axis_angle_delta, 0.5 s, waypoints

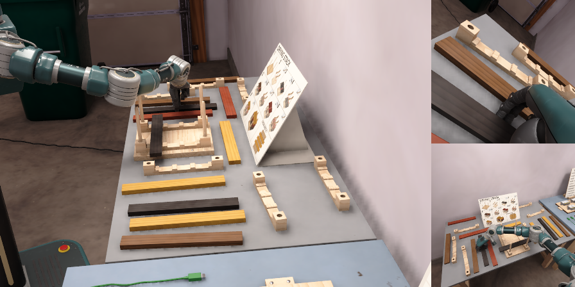R 638 -17 16, 0 1 -100, 38 93 1, 34, tips 15 22 124, 23 71 125, 6 70 125, -10 40 65, -21 39 59. Base. Camera -36 -1748 796, 39 80 -46, 89 -45 -5

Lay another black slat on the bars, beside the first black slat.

position: 0.0 0.0 2.8; rotation: 0.14 -0.14 -0.98 2.2; gripper: 1.7; thumb: 0.3 3.5 -1.3; index: -0.2 -2.0 -0.6; middle: -0.1 -1.9 -0.7; ring: 0.0 0.0 -0.6; little: 0.1 0.1 -0.4
base: 0.0 0.0 0.0
